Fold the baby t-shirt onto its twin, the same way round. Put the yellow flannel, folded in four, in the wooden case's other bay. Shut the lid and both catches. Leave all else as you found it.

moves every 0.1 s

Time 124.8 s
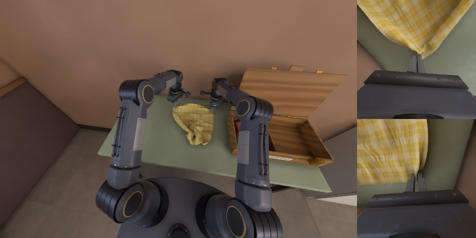C551 R559660394500600500518500598008e564576319 L495649397500600500436500424002e463564329

R499484495 L497490499501491500500
R499481494501500499500 L496488498502492499500
R498477492502500499500 L495485496502492499500
R496474489503500499500 L495481494503492499500
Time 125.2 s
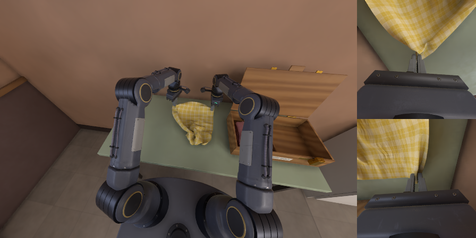C551 R558651391501600501518498598008e564570315 L493644396501600502447502415002e462560327

R496471486504500500500 L495477491504493499500
R496469484504500500500 L493475489504493499500
R495467482504500499500 L493473488503492499500
R495466480503500499500 L493472487503492499500
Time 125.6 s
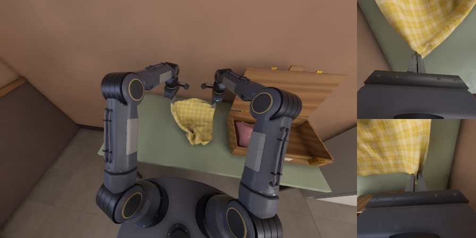C551 R556638385502600508518492598008e565557306 L490634392502600508457508410002e458551319

R495465479503500499500 L493471485504493499500
R495465479503500500500 L493470484504493499500
R495467479504500500500 L493471485504493499500
R495468479504500499500 L493471485504494499500
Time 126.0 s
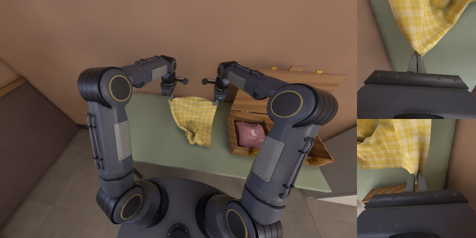C551 R554623376503599513518487597008e567546294 L487621386503599514468514406002e453542309

R495468479505500499500 L493472483504496498500
R495468478505500499500 L493471481505497498500e489484472
R495468476505500499500 L494469479505497498500
R495469475505500499500 L494470478505496498500
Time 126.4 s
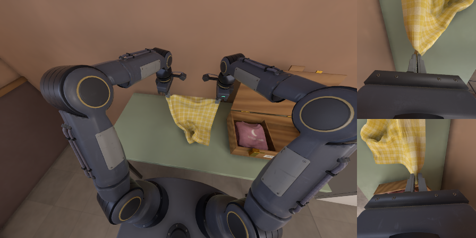C551 R551609367504598521517479596008e568537280 L484608379505598521474522406002e448535297

R495469475505500499500 L492470478505496499500
R495469475505500499500 L492469477505496499500
R495470475505500500500 L494470477505497498500
R496470475505500500500 L495470476505497498500
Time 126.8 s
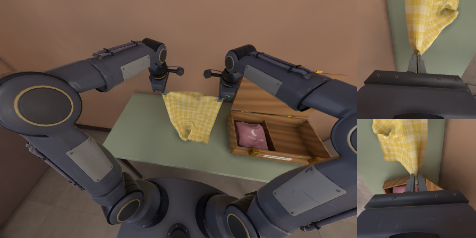C551 R549597358506596528517472594008e570532266 L481597370506596528479529407002e439531284

R496470475505500499500 L495470476505497499500
R496471476505500499500 L495471477505498499500
R496471476505500499500 L495471477505499499500
R496471475505500499500 L495471476505500499500
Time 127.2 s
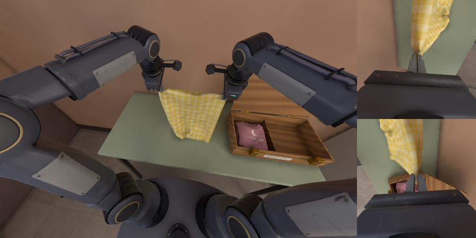C551 R547583346507593536517463591008e573531253 L479582359507593537483538409002e430531273

R496471475506500499500 L496471476506500499500
R496471476506500499500 L496472476506500499500
R496472476505500499500 L496473476505500500500
R497474477505500499500 L496473476505500500500
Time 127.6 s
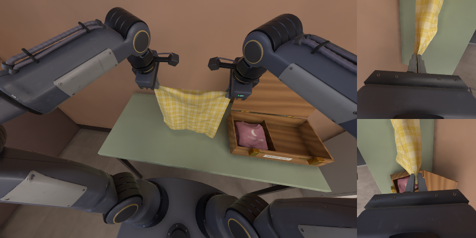C551 R545570336508589545516455588008e577532242 L477570349508589545484546412002e421533265

R497479481504500499500 L497478480504500499500
R498484486503500499495 L497484485503500499500
R499491493 L499491493
L500497498
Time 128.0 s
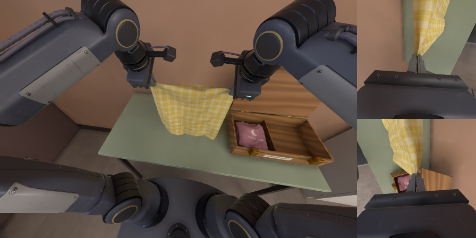C551 R544563330509587549515450585002e579533238 L476563343509587549484550415002e417534262

hold
hold
hold
hold
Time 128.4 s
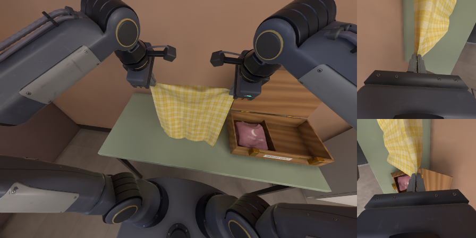C551 R544563330509587548515451586002e579533238 L476563343509587549484550415002e417534262

hold
hold
R500500499 L501500499
hold
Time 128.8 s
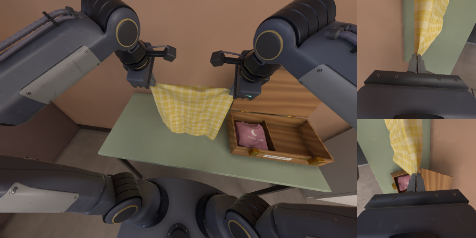C551 R544564330509587548515451586002e579533238 L476563343509587549484550415002e417534262

hold
hold
hold
hold
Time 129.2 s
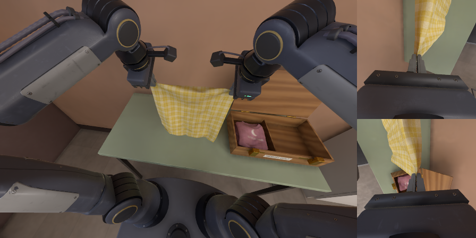C551 R544564330509587548515451586002e579533238 L476563343509587549484550415002e417534262

hold
hold
hold
hold
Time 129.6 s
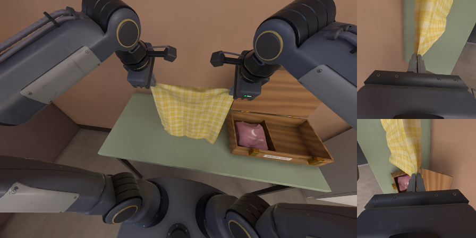C551 R544564330509587548515451586002e579533238 L476563343509587549484550415002e417534262

hold
hold
hold
hold
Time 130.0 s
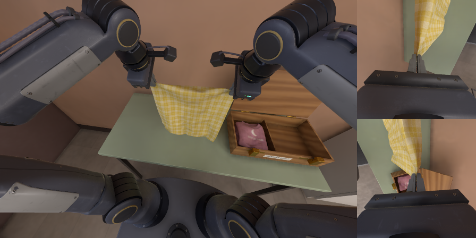C551 R544564330509587548515451586002e579533238 L476563343509587549484550415002e417534262

hold
R499500492 L499500492
R498500485 L497500484
R497500479501500501500 L495500478501500500500
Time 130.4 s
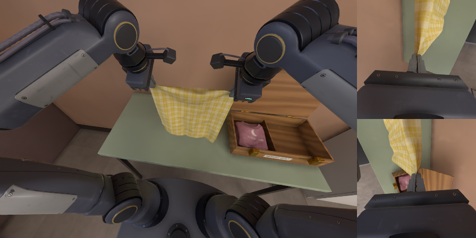C551 R544564327509587549515451586002e580533236 L475563340509587549484550415002e415535261

R497500476 L495501476
R498501478 L496503478
R498503483 L497505482
R498508488 L498509488
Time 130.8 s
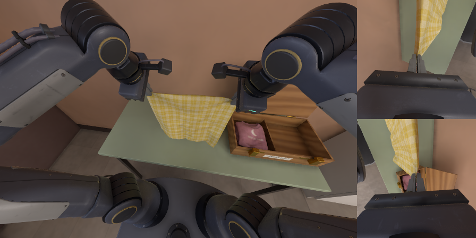C551 R543565319509587549516450585002e583535230 L473565331509586550484551415002e409538257

R499512491 L499512492
R500514497 L500514497
R500515503 L500515503
R502515511 L501515511
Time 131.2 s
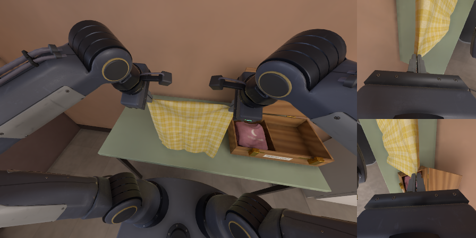C551 R542571317509587549516450585002e584536228 L473571330509586550484550415002e407539255

R503515517 L503515517
R503516519 L504516519
R503518520 L503517520
R504518521 L503518521
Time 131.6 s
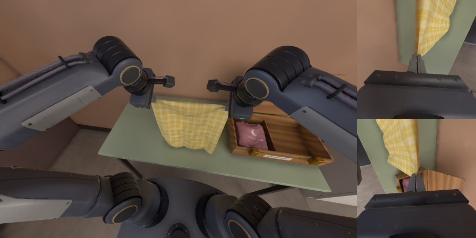C551 R544578326509587549516450585002e582534232 L474578338509587549484550415002e411537258

R504518523 L504518522
R504519524 L504519524
R504519525 L504519525
R504519524 L504519525
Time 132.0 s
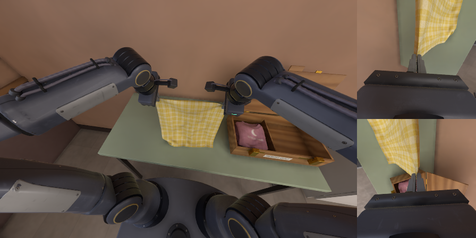C551 R546587336509587549516450585002e578532239 L476587349509587549484550415002e418534263

R504519523 L504519524
R504519523 L504519523
R504519523 L504519522
R504519523 L503518522
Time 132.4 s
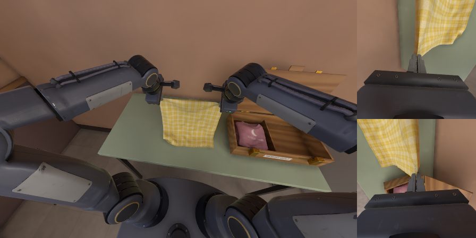C551 R548595347509587549516450585002e575531248 L478595359509587549484550415002e426531269

R504519523 L503519523
R504519523 L504520523
R504518522 L504519522
R503518522 L503518522
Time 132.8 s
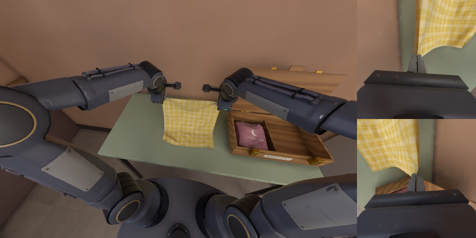C551 R550604357509587549516451585002e572531259 L480604370509587549484550415002e434531278

R503518522 L503518522e520501520
R504518521 L504517522
R504518522 L505517522
R504517522 L503517521
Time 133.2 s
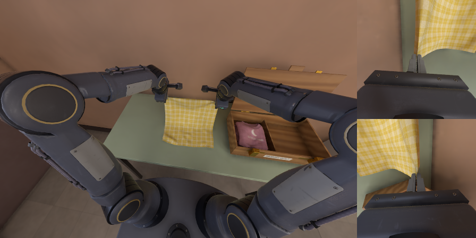C551 R551613367509587549516450585002e570534269 L482612380509587549484550415002e442532287

R503517522 L503517521
R503517521 L504517522
R504516521 L504516521
R504516521 L503516521
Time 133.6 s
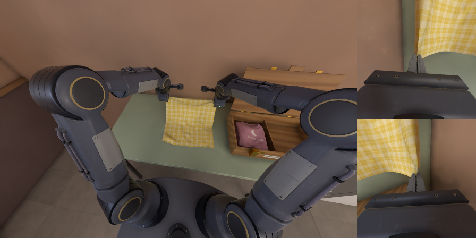C551 R553621377509587549516450585002e568537280 L484620390509587549484550415002e448535297

R503515520 L503515520
R502512517 L503513516
R502508511 L502508511
R501503504 L500503505
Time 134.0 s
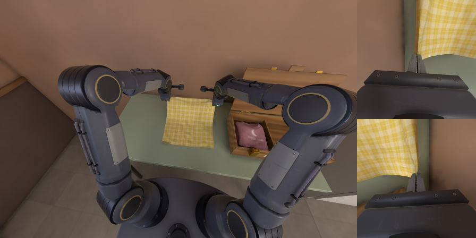C551 R555626385509587549516450585002e567541287 L485626397509587549484550415002e451539304

R500500501
L500499499
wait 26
R500499498 L500499498
R499500495 L499500495
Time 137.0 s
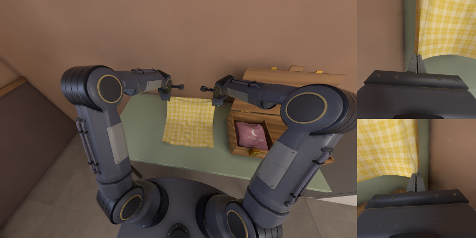C551 R555627385509587549516450585002e567542288 L485627398509586549484550415002e451539305

R498502490 L499502491500499500500
R497503484e495494492 L498503485
R498503479 L498503479
R497501477 L497502476
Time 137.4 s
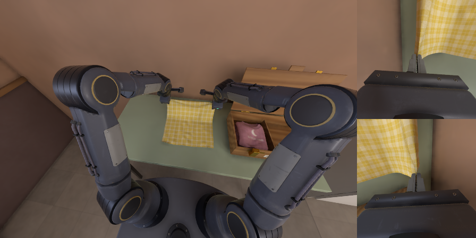C551 R553628379509587549516450585002e566539284 L484628392509586549485550415002e450537301

R497501476 L497501475
R497501474 L497500474
R498502473 L497501473
R497504474 L498504473
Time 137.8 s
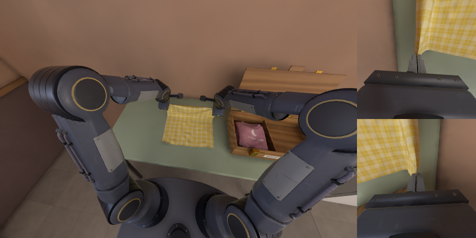C551 R552629369509587549516450585002e566535277 L483629381509586550485550415002e448534294

R497508474 L497508473
R497511475 L497512474
R498514475 L497515475
R498515476 L498515476
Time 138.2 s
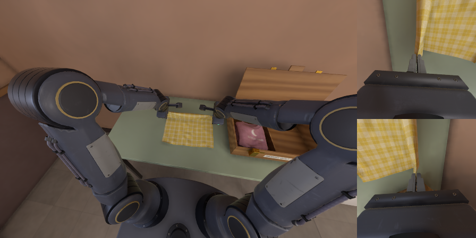C551 R551634358509587549516450585002e566533271 L481634370509586550485550415002e448532289

R498515478 L498515477
R498516478 L498516478
R498517479 L498517479
R498518481500500499500 L498518479
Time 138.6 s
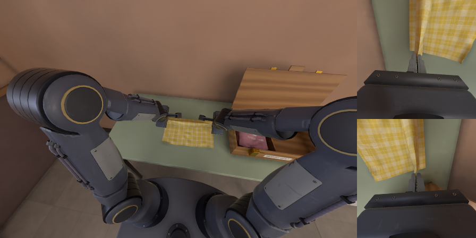C551 R550641349508587549516450585002e562532270 L480641361509586550485550415002e452531286

R498519482 L498518480
R498517483 L498517483
R498515484 L498516484
R499514485e478501505 L499514485
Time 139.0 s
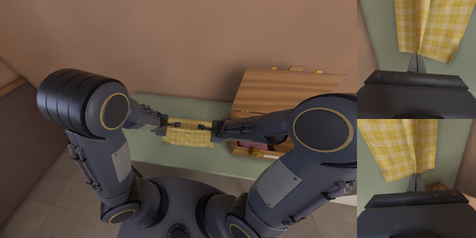C551 R549649341509587549515450585002e553532272 L479649353509586549485550415002e465531284

R499514486e490502508 L499513486
R499513488e504504510 L498513488
R499512489e510505511 L498512490
R499509492e510504509 L499509491
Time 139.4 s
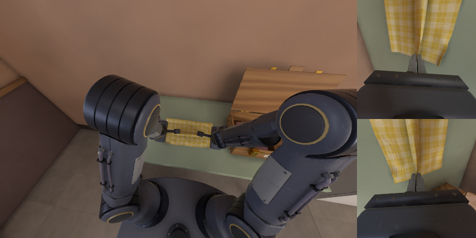C551 R548655336509587549515450585002e553533276 L479655348509587549485550415002e477535283

R499506494e507503507 L500506494
R499503497e503502504 L499503496
Re501501501
hold
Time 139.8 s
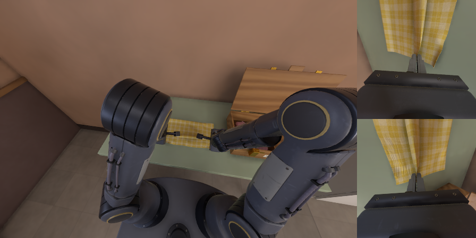C551 R548657335509587549515450585002e555534277 L478657346509587549485550415002e481536283

hold
R500501499498500501500 L500500500498500501500
R500501498496500501500 L500501499496500501500
R501503496494500500500e483499499 L500503498494500501500
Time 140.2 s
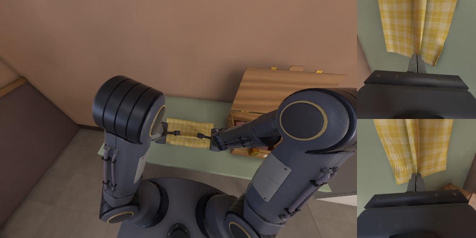C551 R548657335508588547516452587002e553534277 L479657347508588547485547413002e477535285

R500503496493500500500 L499502497494500501500
R499503499494500501510 L500501498494500501504
R498503499493500502504 L500501498492501501500
R500503497492500502509 L500501499492501501509
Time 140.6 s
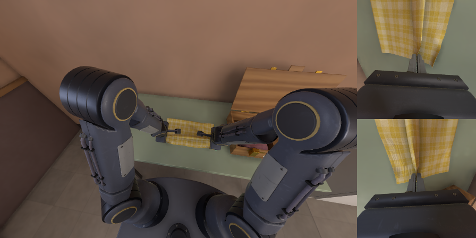C551 R548657335507592539517460590002e555534277 L479658346506593537483538409002e462534292

R500503497491500501500 L499500498492500501500
R499501496491500501503 L499500496492500501513
R499500495492500502500 L499500496493500501500
R499500494493500502500 L499500495494500501500
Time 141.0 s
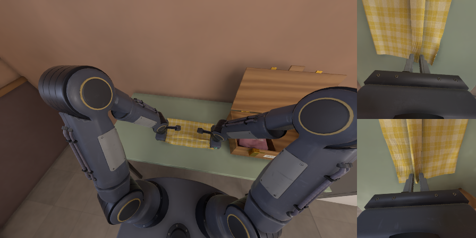C551 R548658333505596528517471594015e565536279 L478658345505596527483528406015e450535297

R499500494494500501500 L500500494494500501500
R499500493495500501500 L499500492495500500500
R499500491 L499500491497500500500
R498499488498500500500 L498499489
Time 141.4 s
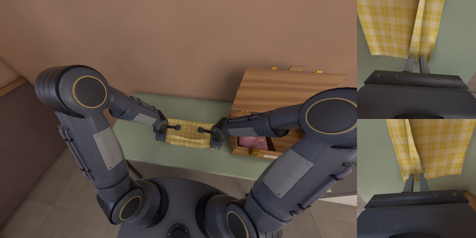C551 R547659330503598520518480596015e569537279 L478659342503598519482520404015e447536298

R498499487 L498499488499500500500
R498499488499500500500 L498499488498500500500
R498498490498500500500 L499498490498500501500
R498495492498500501504 L499495491498500501504
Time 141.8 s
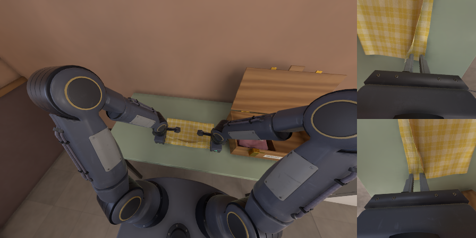C551 R546658325503598517518482597015e569536277 L477658337503598517482517403015e446535296

R499490493498500501500 L499490492498500500500
R500488494498500500505 L499488494498500500505
R499489496498500500500 L499489496498500500500
R499492498 L500492498
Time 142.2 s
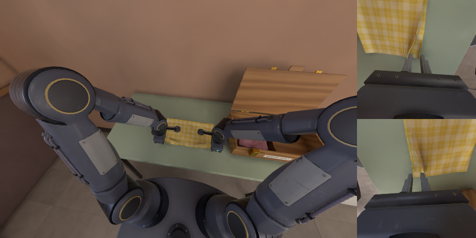C551 R546654323502599514518485597020e571535273 L477654335503599514482514403020e442534293

R500495499 L500496499
hold
hold
hold
